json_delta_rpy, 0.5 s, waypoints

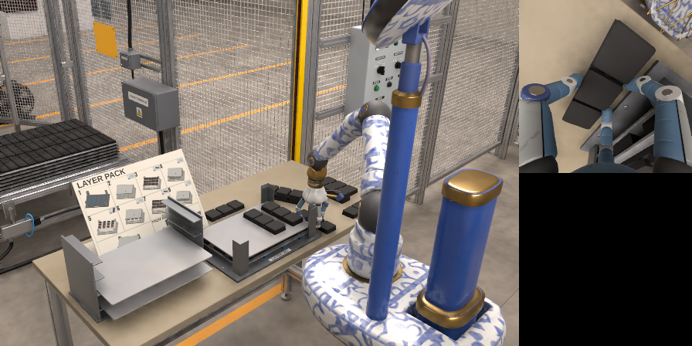R 489 -255 800, 1 0 -100, 0 100 0, 61, tips 0 -43 146, 30 21 145, -29 20 145. Base. Camera -571 1030 1773, 66 -62 -43, -68 -73 1

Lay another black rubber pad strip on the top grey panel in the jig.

{"arm": {"position": {"x": 0.6, "y": 1.7, "z": 103.2}, "rotation": {"roll": -0.1, "pitch": 0.5, "yaw": 0.0}, "grip": 0.30, "thumb": {"thumb_x": 0.0, "thumb_y": 16.1, "thumb_z": -3.0}, "index": {"index_x": -7.5, "index_y": -13.6, "index_z": -3.0}, "middle": {"middle_x": 6.6, "middle_y": -12.0, "middle_z": -3.1}}, "base": {"forward": 0.0, "left": -0.1, "turn_left": 0.0}}
